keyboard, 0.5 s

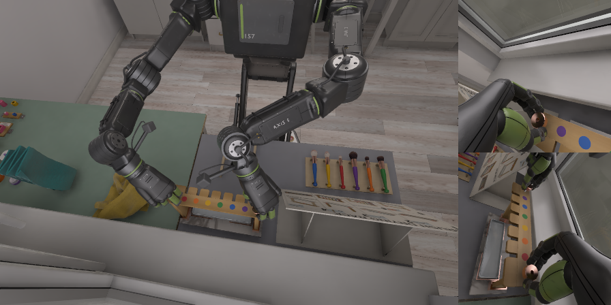R -221 651 233, 0 100 -1, 81 -1 -58, 19, tips 15 28 124, 23 63 125, 6 62 125, -10 43 56, -22 42 51. L 24 650 186, 0 100 0, -61 1 79, 19, tips 15 -27 124, 25 -60 126, 7 -61 125, -10 -43 56, -22 -42 51. Base. Camera 871, -7 87 49, 100 8 0

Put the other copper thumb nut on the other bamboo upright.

R> f2 e2 x15 L> f4 e2 x15
